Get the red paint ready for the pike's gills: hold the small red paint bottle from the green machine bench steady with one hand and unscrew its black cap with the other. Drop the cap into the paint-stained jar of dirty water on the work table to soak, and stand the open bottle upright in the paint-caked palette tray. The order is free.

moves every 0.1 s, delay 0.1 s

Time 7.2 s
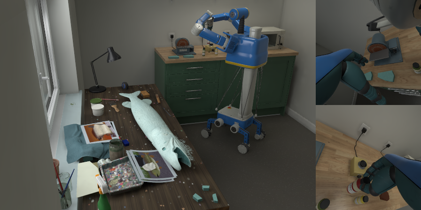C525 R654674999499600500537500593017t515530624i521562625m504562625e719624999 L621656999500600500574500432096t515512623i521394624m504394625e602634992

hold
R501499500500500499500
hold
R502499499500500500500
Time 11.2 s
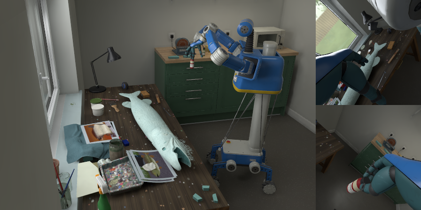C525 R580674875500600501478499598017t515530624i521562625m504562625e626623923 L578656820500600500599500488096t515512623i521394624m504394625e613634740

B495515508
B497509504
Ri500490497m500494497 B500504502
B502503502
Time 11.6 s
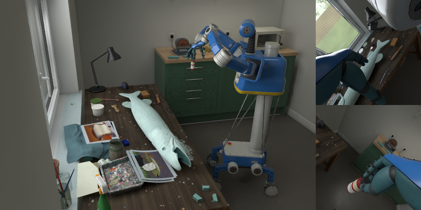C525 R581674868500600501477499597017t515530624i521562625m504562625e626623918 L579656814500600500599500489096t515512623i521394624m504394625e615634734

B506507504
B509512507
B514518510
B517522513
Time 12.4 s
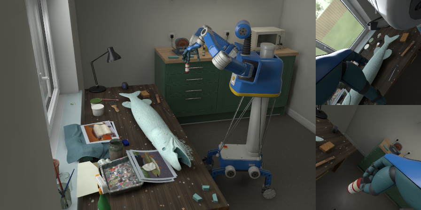C525 R565674847500600500470500596017t515530624i522562625m504562625e609623900 L568656793500600500600500496096t515512623i521394624m504394625e610634716

B533543526
B535547528
B538551530
B540553531
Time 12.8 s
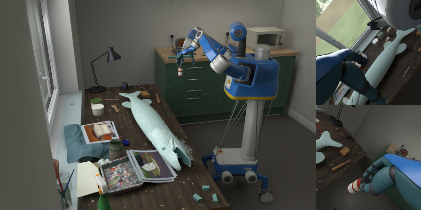C525 R548674820500600500463500593017t515530624i522562625m504562625e589623876 L555656766500600500600500504096t515512623i521394624m504394625e603634693

B541555533
B543558535
B544560536
B546561536
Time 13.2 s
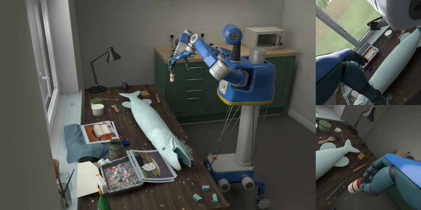C525 R531674783500600500454500589017t515530624i522562625m504562625e566623844 L542656730500600500599500513096t515512623i521394624m504394625e598634663

B546562536
B545561536
B545561537
B545561536
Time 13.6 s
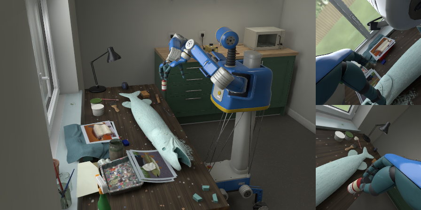C525 R515675741500600500445500584017t515530624i522562625m504562625e544623806 L532656689500600500597500524096t515512623i521394624m504394625e595634629

B545560536
B544560535
B543558534
B541556533
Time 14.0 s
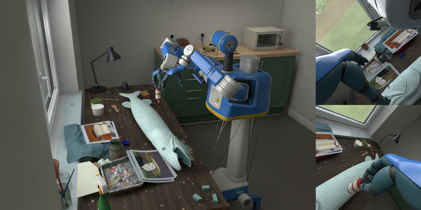C525 R505675699500600500437500577017t515530624i522562625m504562625e527623766 L527656649500600500594500533096t515512623i521394624m504394625e595634596

B540553532
B537550530
B534545527
B532542525
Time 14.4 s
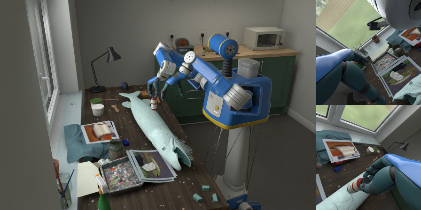C525 R499675661500600501430500571017t515530624i522562625m504562625e515623730 L526656613500600501591500542096t515512623i521394624m504394625e599634566

B530538523
B527535521
B523531519
B519526515
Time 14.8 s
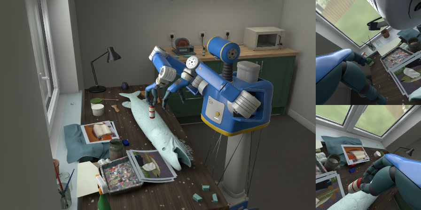C525 R497675631500600500425500566017t515530624i522562625m504562625e507623697 L527656586500600500588500548096t515512623i521394624m504394625e604634541

B516521513
B512515510
B508510507
B504506503
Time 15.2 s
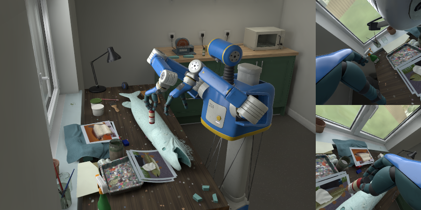C525 R497674619500600501423499564017t515530624i522562625m504562625e505623686 L529656574500600501586500551096t515512623i521394624m504394625e606634533

hold
Rt502516495i499489496m500495498
hold
hold
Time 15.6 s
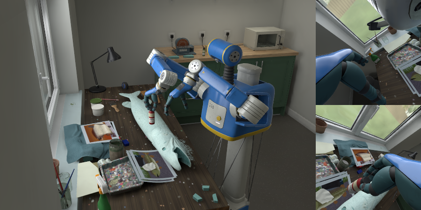C525 R497674618500600500423500564016t515530624i522562625m504562625e505623684 L529656574500600500586500551096t515512623i521394624m504394625e606634531

hold
L500503501504500502500t500495501i500505501m500506500
Re503495500 L499508503508500505500t500489501i500512501m500512500
L498512505511499507500t500489501i500514501m500512500
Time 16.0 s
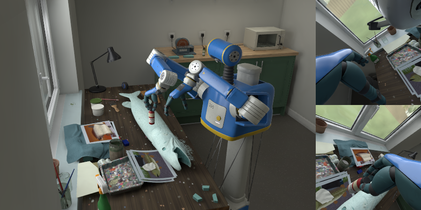C525 R497674618500600500423500564016t515530624i522562625m504562625e505623684 L529657574498600503586500551096t515509624i521398625m504397625e607635530

R502499501500501500500e505492499 L498515505513499509500t500487500i500511500m500512500
R502501499500503500500e506493495 L497519505516499511500t500495500i500501500m500501500
R503503496500505500500e506494492 L496522505519499512500t500484500i500509500m500506500
R504505494500506500500e505496488 L495524506521499513500t500494500i500503500m500502500
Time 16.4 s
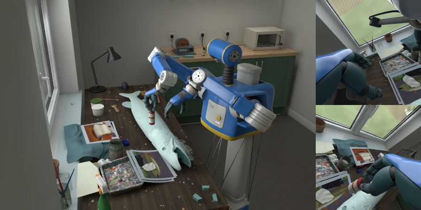C525 R497675618500600500425500566016t515530624i522562625m504562625e507620683 L527664577485596523585501552073t515496624i521409626m504408625e614642526

R505506492500508500500e506496485 L494526507522499514500t500484500i500510500m500507500
R505508491500510500500e508495482 L494528508522498515500t500505500i500498500m500502500
R506509491500511500500e511494480 L494529508523498515500
R507510490500512500500e512494478 L494529509523499516500
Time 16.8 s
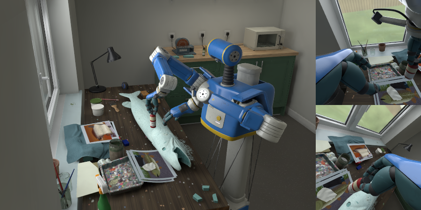C525 R499679614500600500433500575016t515530624i522562625m504562625e510618677 L523675580466580550584502554058t515488625i521415626m504413625e625652522

R507510490499513500500e513495477 L494529509523499516500
R506511490499513500500e513496477 L493529510523499516500
R506511490500512500500e513497477 L493530511523500516500
R506510490500511500500e514498477 L492530512522500516500
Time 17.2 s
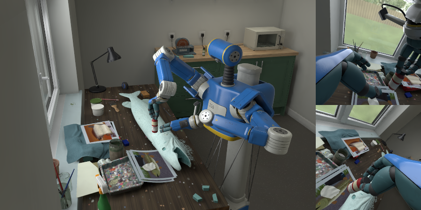C525 R502684609500600500449500586016t515530624i522562625m504562625e516615667 L519687585450547573583502556066t515494625i521413626m504413625e634672521

R505508491500511500500e513498479 L490531514522499516500
R505507493500510500500e511500482 L486531520522499516500
R504505495499508501500e508501485 L481528527520498515500
R503504497499505500500e507501489 L475521535515499511500
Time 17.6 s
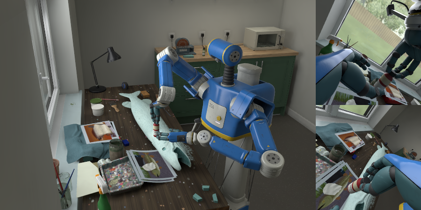C525 R504688605500600501461500592016t515530624i522562625m504562625e520614661 L514697591443515581582503557066t515494625i521413626m504413625e634700526

R501502500499503500500e506500492 L472511540508499506500
R501500501e504500494 L473504541
R501499502500501500500 L476500536
R501498501 L480499530
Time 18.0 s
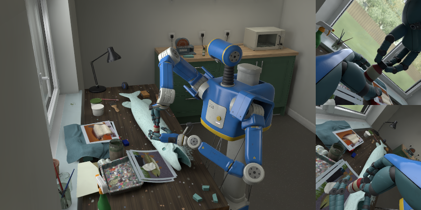C525 R504689604500600500465500594016t515530624i522562625m504562625e523614658 L503702606442502581581503558066t515494625i521413626m504413625e622727543

L484499525
L489499520
L491499515
L495498509
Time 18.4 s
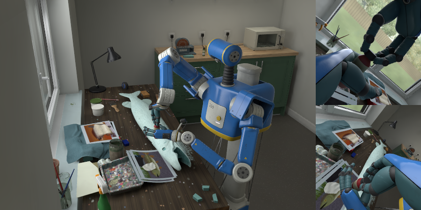C525 R504689604500600500465500594016t515530624i522562625m504562625e523614658 L496702616442502581581503558066t515494625i521413626m504413625e611733552

hold
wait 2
L501499501
hold
L501498502
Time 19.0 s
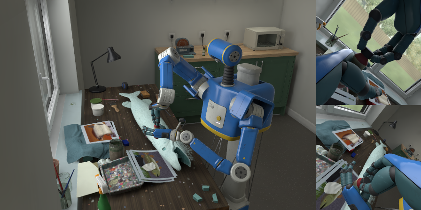C525 R504689604500600500465500594016t516530624i522562625m504562625e523614658 L496702616442502581581503558066t515494625i521413626m504413625e610733553

hold
hold
hold
Lt515501500i500515500m500513500
Li502509502m499509503
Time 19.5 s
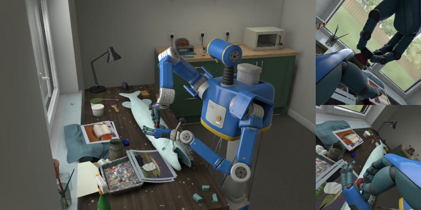C525 R504689604500600500465500594016t516530624i522562625m504562625e523614658 L496702616442502581581503558066t516494625i521413626m504413625e610733553

Lt514501499i502518498m500517496
Lt512501498i501518497m500517495
Lt512501498i500518496m501517494
Li499517495m501515493
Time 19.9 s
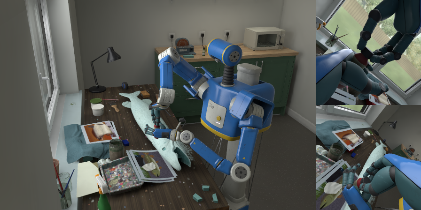C525 R504689604500600500465500594016t516530624i522562625m504562625e523614658 L496702616442502581581503558046t535495624i523435624m504434622e610733553

Li498516493m501515492
Li498515492m500514491
Li498515491m500513490
Li498514490m500512489
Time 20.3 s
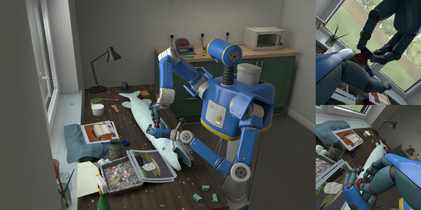C525 R504689604500600500465500594016t516530624i522562625m504562625e523614658 L496702616442502581581503558027t541496623i521455616m505452613e610733553

Li499510492m500511489
Li499506493m500510488
Li500503495m500509488
Li500502495m501508487
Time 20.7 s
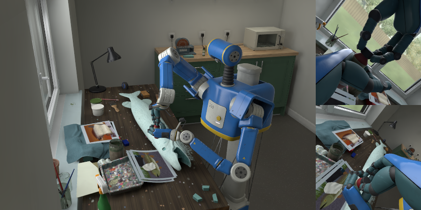C525 R504689604500600500465500594016t516530624i522562625m504562625e523614658 L496702616442502581581503558013t542496623i519468605m505468596e610733553

Li500501496m501505489
L501498502i500501495m500502491
Li500501495m500500493
Li500501495m500499494
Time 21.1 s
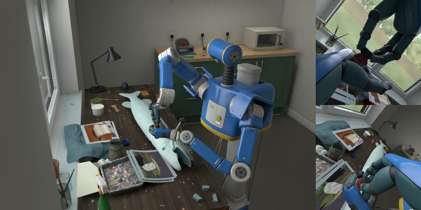C525 R504689604500600500465500594016t516530624i522562625m504562625e523614658 L496702617442502581581503558010t542496623i519470599m506472584e610733553

Li499501495m500498495
Li499501495m500498495
Li500500495m500498495
Lt499493500i500500495m500498495
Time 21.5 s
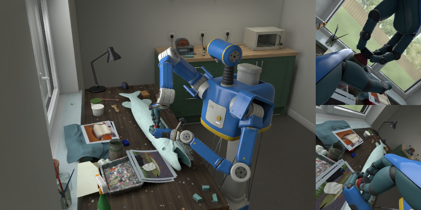C525 R504689604500600500465500594016t516530624i522562625m504562625e523614658 L496701617442502581581503558010t542496623i518471593m506470577e610733553

Lt497479501i500500495m500497495
Lt496472501i500500495m500497496
Lt497470497i500499495m500497496
Lt498467490i500499495m500497496
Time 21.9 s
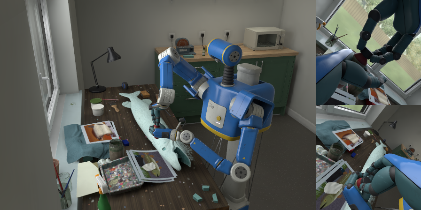C525 R504689604500600500465500594016t516530624i522562625m504562625e523614658 L496701617442502581581503558000t538474624i519471586m505468573e610733553

Rt501515495i498488496m501494498 Lt498468486i501499495m500497495
Lt497470484i501500494m500498495
Lt497472481i500501493m500498495
Lt496475478i500502492
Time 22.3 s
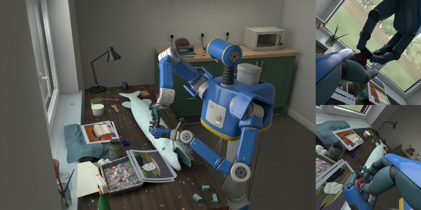C525 R504689604500600500465500594017t515530624i521562625m504562625e523614658 L496701617442502581581503558000t539445612i519466584m505466572e610733553

Lt495478477i500502492
Lt494481478i500501492
L500499501500500500500t493482482i501502490
Lt493483482i501503489
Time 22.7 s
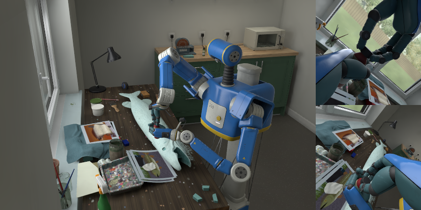C525 R504689604500600500465500594017t516530624i520562625m504561625e523614658 L496701617442502581581503558000t536427595i519465578m505466571e610733553

hold
Rt500519494i500486496 Lt497488487i500500492
R502498499t502530488i499479492m501490496 Lt497485483
R502498497t503533486i499477490m501489495e507498493
R503499495t503533486e510498490 Lt495485483
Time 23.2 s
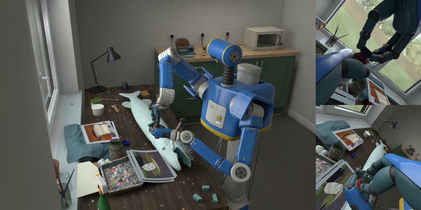C525 R504689604500600500465500594016t515531624i520562626m504562625e524614657 L496701617441501581581504559000t536425595i520463577m505466571e610734553

R504499494500499500500e509498491
R504498495499493500500i500476490m500488495e506498496 Lt494486484
R503498498499486500500e503495502 L499498504
R503498500499483500500
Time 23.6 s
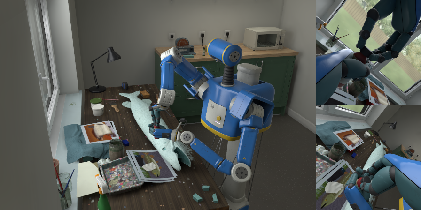C525 R504689602500600501462499593016t516532624i520563626m504563625e526613655 L496701616441501581581503559000t536425595i520463577m506466571e611733553

R504498500499482500500t501530487i499474489m501486494
R504499500499482500500
R504499500499482499500
R504498500499482499500
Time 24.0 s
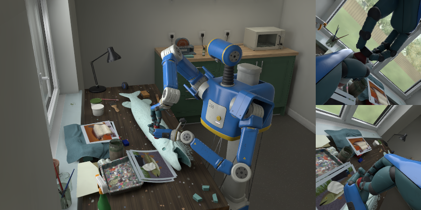C525 R505689602499600501442499581015t519533624i516564626m503561625e526610658 L496701616441501581581503559000t535425595i520463577m506466571e611734553

R504498500499482500500t496530486
R504498500499481500500
R504499501499481499500t493530487m502489495
R505499501500482499500t492529487
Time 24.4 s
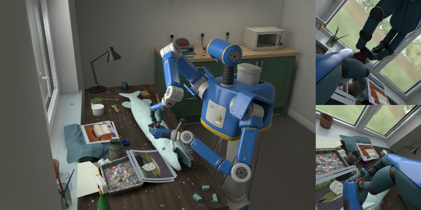C525 R505689603499600500422499562014t522534624i516564626m503561625e525608664 L497701616441501581581504559000t535425595i520463577m506466571e611734554

R504499501500482500500
R504498501499482500500t489528487
R504498501499481499500
R504499502499481499500t487528486i504472488
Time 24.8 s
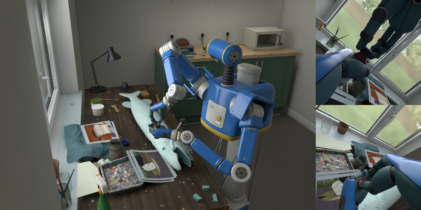C525 R505689603499600500409499542014t522534624i516564626m504561625e523606669 L496701616440501580580504559000t535425595i520463577m505466571e611734554

R504499502500482499500
R504499502500489500500
Rt497528487i499478490m500483492
R504499502500499499500t506527489i497483492m500481491
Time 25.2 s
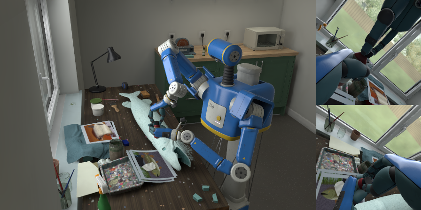C525 R505689603499600500403499524013t506534622i523558624m505566626e522606673 L497701617441501580580504559000t535425595i520463577m505466571e611735555

R504499502t511526490i497488495m500479491
hold
R502500504t506514496i500494497m499489496
R500500504t499500500i501499499m499500500
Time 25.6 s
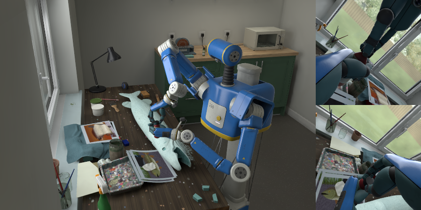C525 R505689603499600500403499523011t503534622i522555623m507567626e522606673 L497701617440502580580505560000t535425595i520463577m505466571e610735555

R497501504t499498500i501501500m499502500
R496501504t499496500i501503500m500504500
R496500504t503492500i501509500m500507499
Rt509490501i500513501m499504499
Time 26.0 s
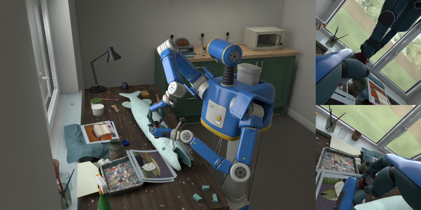C525 R504689603500600500403500523016t502532622i524557624m506569626e521606674 L496702617441502581581504559000t535424595i520463577m505466570e610734554

R499499503500509500500t510493502i497514502m499499500
R501499502500526500500t508497502i497507502m499497500
R501499501500539500500i497502501
R501499500500545500500t503501500e508509467
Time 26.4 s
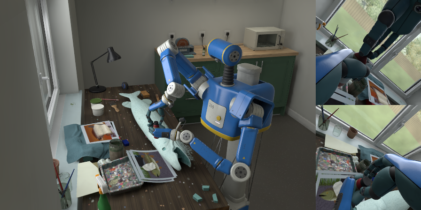C525 R503689604500600500407500538034t512523624i523572625m505572626e521607671 L496701617442502581581503558000t535424595i520463577m505466571e610733553

R501499500500535500500i499499500
R502499501500518501500t501500500
hold
R501498503500500500500
